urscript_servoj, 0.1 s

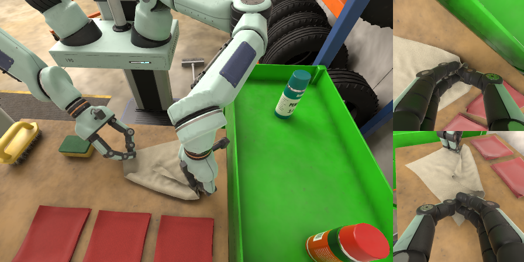R joints -9 60 18 109 2 -13 41, 586 187 829, 31 64 -70, 91 -42 1, 0, tips 0 -4 174, 15 3 176, -15 3 176. L joints 52 72 74 80 126 -105 98, 662 413 822, 0 0 -100, 77 64 0, 0, tips 0 10 176, 15 -7 178, -15 -6 178. Torso joints 498. Camera 872 433 1345, -60 -6 -80, -8 100 -2
servoj([-0.1606, 1.0491, 0.3119, 1.8950, 0.0284, -0.2276, 0.7175]) # right
rq_move(255) # right
set_thumb([0.000, -0.004, 0.174]) # right
set_index([0.015, 0.003, 0.176]) # right
set_middle([-0.015, 0.003, 0.176]) # right
servoj([0.9123, 1.2523, 1.2979, 1.3945, 2.1921, -1.8315, 1.7119]) # left
rq_move(255) # left
set_thumb([0.000, 0.010, 0.176]) # left
set_index([0.015, -0.007, 0.178]) # left
set_middle([-0.015, -0.006, 0.178]) # left
set_torso([0.498])

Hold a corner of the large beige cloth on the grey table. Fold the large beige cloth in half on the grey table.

servoj([-0.1611, 1.0559, 0.3098, 1.8949, 0.0307, -0.2254, 0.7192]) # right
set_thumb([0.000, 0.018, 0.160]) # right
set_index([0.015, -0.015, 0.166]) # right
set_middle([-0.015, -0.014, 0.166]) # right
servoj([0.9348, 1.2328, 1.3100, 1.4478, 2.1750, -1.8170, 1.6994]) # left
set_thumb([0.000, -0.018, 0.160]) # left
set_index([0.015, 0.014, 0.166]) # left
set_middle([-0.015, 0.016, 0.166]) # left
